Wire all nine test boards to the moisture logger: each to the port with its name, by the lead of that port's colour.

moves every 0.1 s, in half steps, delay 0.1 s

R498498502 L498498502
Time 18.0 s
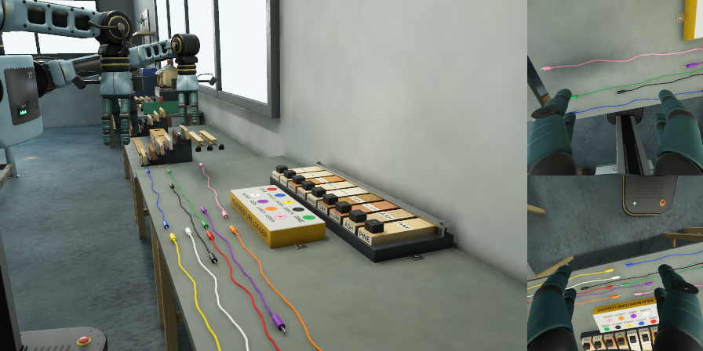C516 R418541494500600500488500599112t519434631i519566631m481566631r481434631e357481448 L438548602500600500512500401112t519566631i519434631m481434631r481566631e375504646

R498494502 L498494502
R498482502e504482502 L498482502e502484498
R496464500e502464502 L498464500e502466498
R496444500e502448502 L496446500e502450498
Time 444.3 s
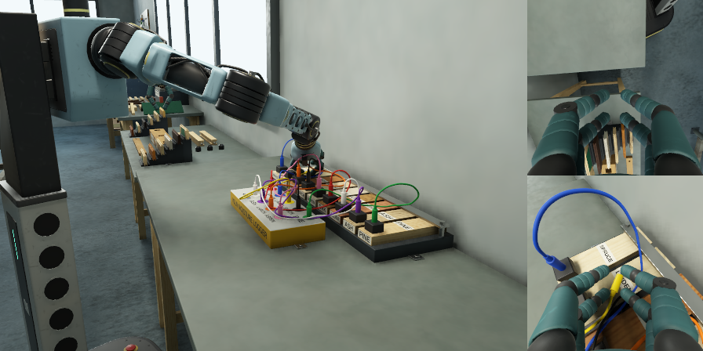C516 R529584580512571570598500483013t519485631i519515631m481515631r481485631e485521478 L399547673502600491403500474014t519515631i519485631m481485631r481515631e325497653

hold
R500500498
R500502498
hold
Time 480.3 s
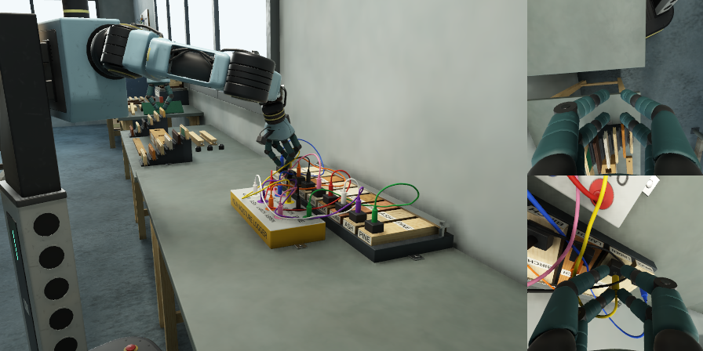C516 R512576571523593529421500562013t519485631i519515631m481510630r481493629e489512481 L399547673502600491403500474014t519515631i519485631m481485631r481515631e325498653

R500512498
hold
hold
R500506496
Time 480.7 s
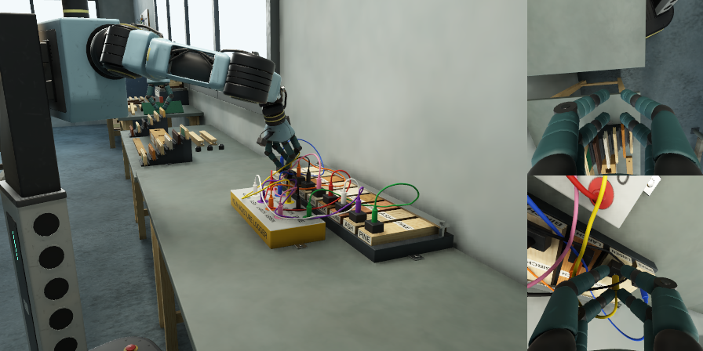C516 R512577572523593529421500562014t519485631i519515631m481509629r481493629e489512481 L399547673502600491403500474014t519515631i519485631m481485631r481515631e325498653

hold
hold
R500500496
R500498496
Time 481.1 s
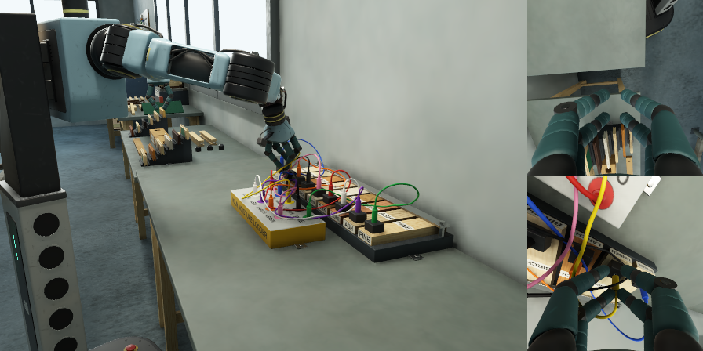C516 R512577571523593529421500562013t519485631i519515631m481509629r481493629e489512481 L399547673502600491403500474014t519515631i519485631m481485631r481515631e325498653

hold
hold
R500498498
hold
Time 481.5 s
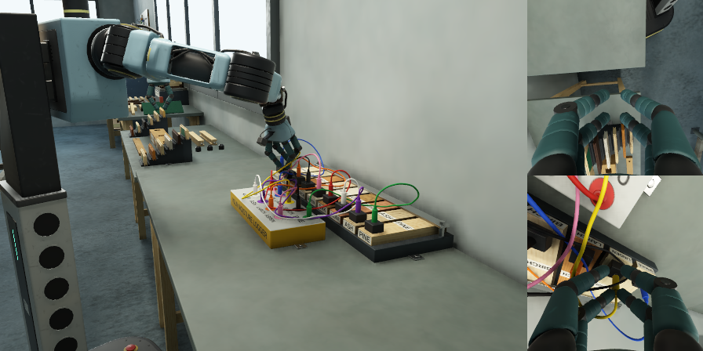C516 R512577571522593528421500562013t519485631i519515631m481509629r481493629e489512481 L399547673502600491403500474014t519515631i519485631m481485631r481515631e325498653

hold
Rm500507500r500491500
Rm500511499r500489499
Rm500512499r500490498
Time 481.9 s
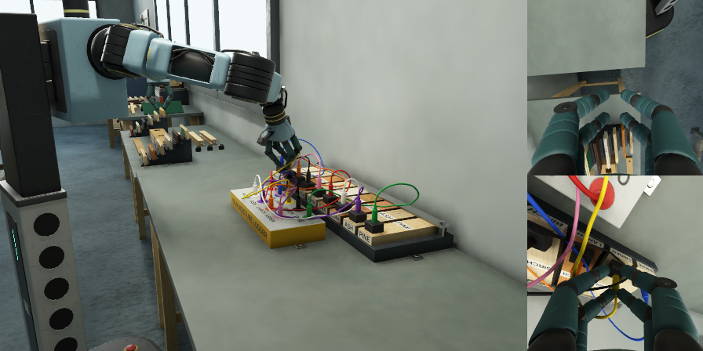C516 R512577571522593528421500562013t519485631i519515631m481510629r481492629e489512481 L399547673502600491403500474014t519515631i519485631m481485631r481515631e325498653

Rm500507500r500493500
Rm500499501r500500502
Rm500495502r500502503
Rr500503503
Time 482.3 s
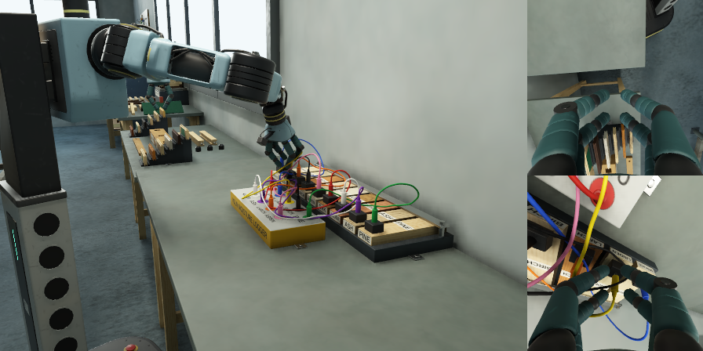C516 R512577571522593528421500562013t519485631i519515631m481520629r481483628e489512481 L399547673502600491403500474014t519515631i519485631m481485631r481515631e325498653

Rm500496501
hold
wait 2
R500498498
R500496500
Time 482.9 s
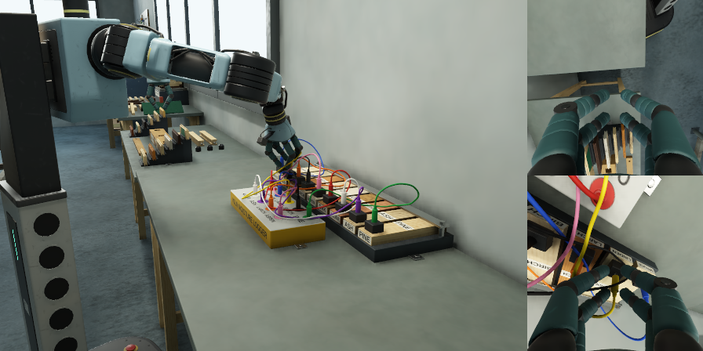C516 R512577571522593528421500562013t519485631i519515631m481514631r481486631e489512481 L399547673502600491403500474014t519515631i519485631m481485631r481515631e325498653

hold
R500498500
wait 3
Rm500487496r500513496
hold
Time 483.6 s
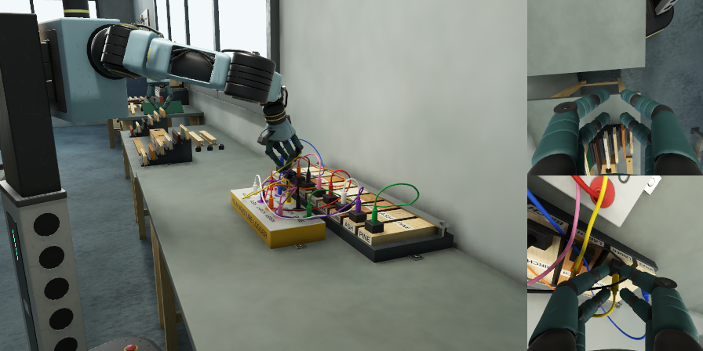C516 R513577572522593528421500562013t519485631i519515631m481514631r481486631e489512481 L399547673502600491403500474014t519515631i519485631m481485631r481515631e325498653

hold
Rm500488495r500513494
Rm500482491r500516492
Rm500479488
Rm500479487
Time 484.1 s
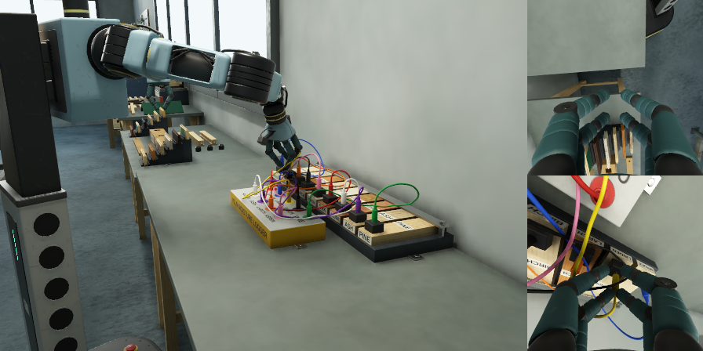C516 R513577572522593528421500562013t519485631i519515631m481508630r481491630e489512481 L399547673502600491403500474014t519515631i519485631m481485631r481515631e325498653

Rm500479487
Rm500479487
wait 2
R496502498
R494506499
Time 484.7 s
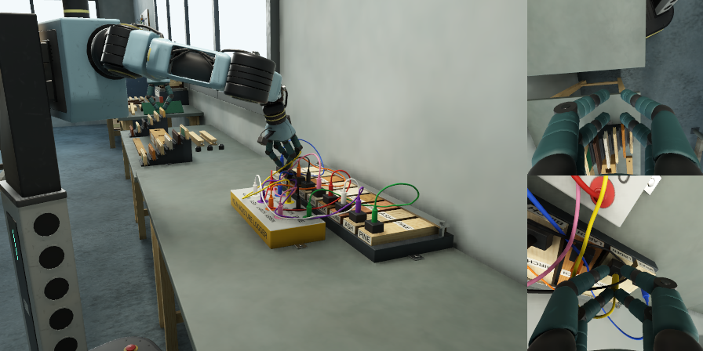C516 R513577572522593528421500562013t519485631i519515631m481507629r481491630e489512481 L399547673502600491403500474014t519515631i519485631m481485631r481515631e325498653

R494512497e501498506
R496518498
R498522498
R500526498
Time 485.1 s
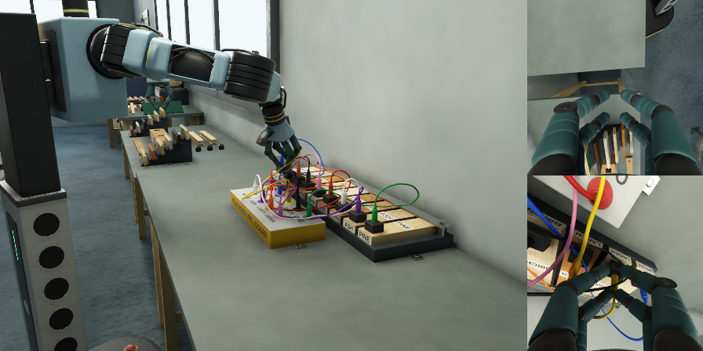C516 R512578571523593529422500562013t519485631i519515631m481504627r481491630e489512481 L399547673502600491403500474014t519515631i519485631m481485631r481515631e325497653

R502532498m500496499
R502536496m500493499
R502536498m500491498
Rm500486497
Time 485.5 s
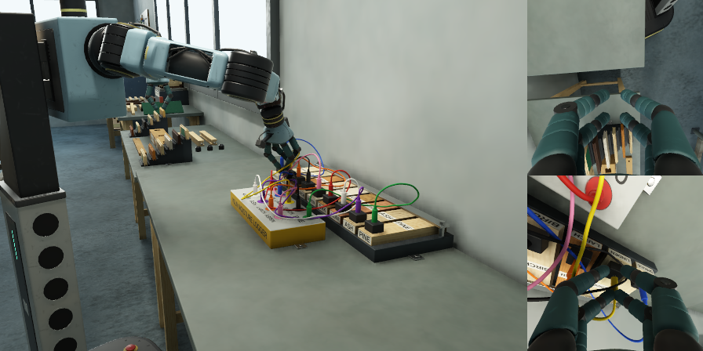C516 R512578572524592530421500562013t519485631i519515631m481505627r481493628e489512481 L398547673502600492403500474014t519515631i519485631m481485631r481515631e326497654

R504524498
R506510501m500486496
R506502501
R506496501
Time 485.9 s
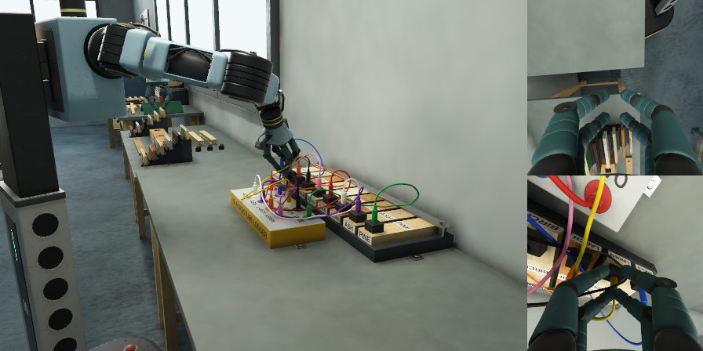C516 R511579571524592530421500562013t519485631i519515631m481504629r481492629e489512481 L398547673502600492403500474014t519515631i519485631m481485631r481515631e326497654

R506494501
R506494503m500496495
Rm500497495
Rm500497495
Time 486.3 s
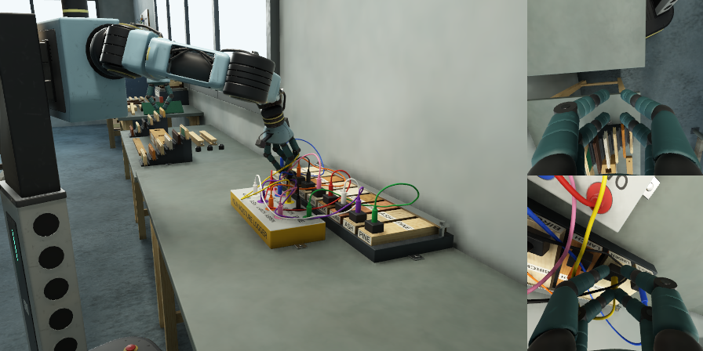C516 R511579571522593528421500562013t519485631i519515631m481505630r481493629e489512481 L399547673502600491403500474014t519515631i519485631m481485631r481515631e326497654

Rm500492493
Rm500487491
Rm500481489
hold
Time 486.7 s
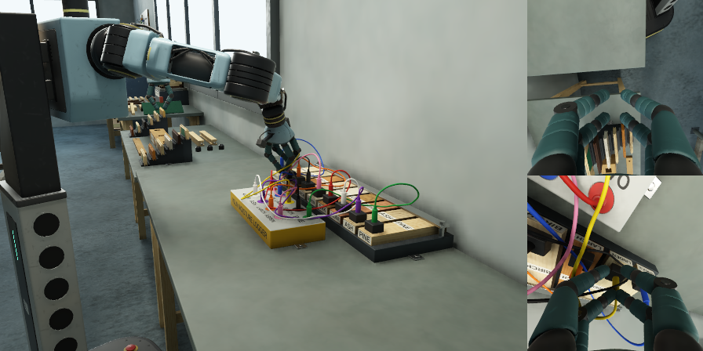C516 R512579571522593528422500562013t519485631i519515631m481505626r481495628e489512481 L399547673502600492403500474014t519515631i519485631m481485631r481515631e325497653

Rm500513502r500489501
Rm500516502r500486501
Rm500515502r500486500
Rm500513502r500489501
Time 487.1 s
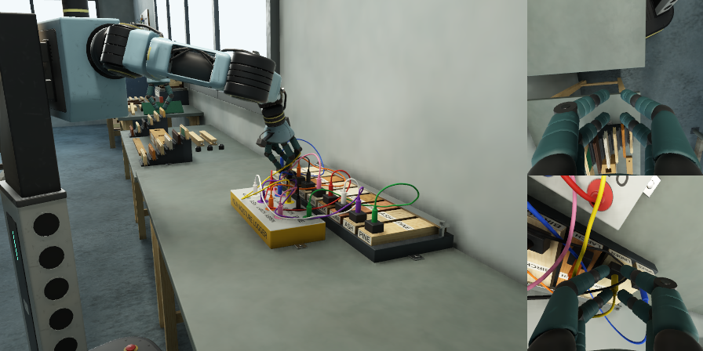C516 R512578572522593528422500562013t519485631i519515631m481514628r481486629e489512482 L399547673502600491403500474014t519515631i519485631m481485631r481515631e325497653

Rm500501502r500499501
Rm500497502r500503502
Rm500494502r500505501
hold
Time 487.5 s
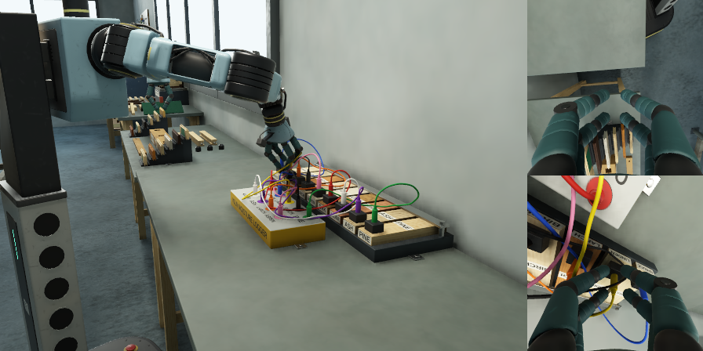C516 R512578572522593528421500562013t519485631i519515631m481518630r481483630e489512482 L399547673502600491403500474014t519515631i519485631m481485631r481515631e325497653

Rr500502501
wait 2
R500500498
R502502498
hold
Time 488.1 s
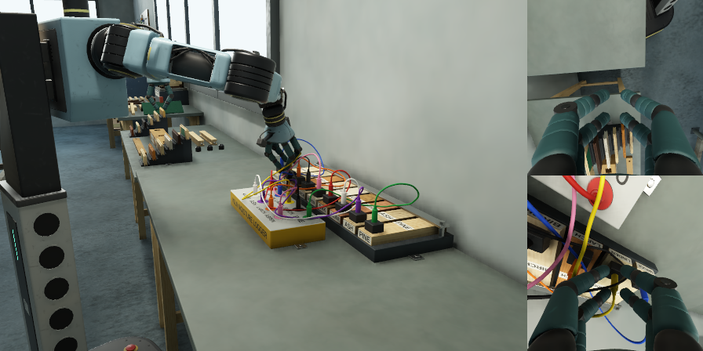C516 R512578572523593528421500562013t519485631i519515631m481514631r481486631e489512482 L399547673502600491403500474014t519515631i519485631m481485631r481515631e325497653

hold
hold
Rm500492500r500509498
Rm500487496r500512495
hold
